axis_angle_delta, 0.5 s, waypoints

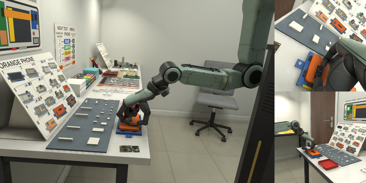R 240 393 26, 0 0 -100, 61 79 0, 16, tips 23 31 129, 23 81 131, 8 53 78, -13 50 70. Base. Camera -387 771 376, 82 -50 -27, -50 -86 8

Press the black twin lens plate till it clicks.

position: 0.0 -0.1 -0.4; rotation: 0.00 0.00 1.00 3.0; gripper: 0.2; thumb: 0.0 0.6 -0.2; index: 0.1 -0.6 -0.2; middle: 0.0 0.1 -0.2; ring: 0.0 0.1 -0.2
base: 0.0 0.0 0.0
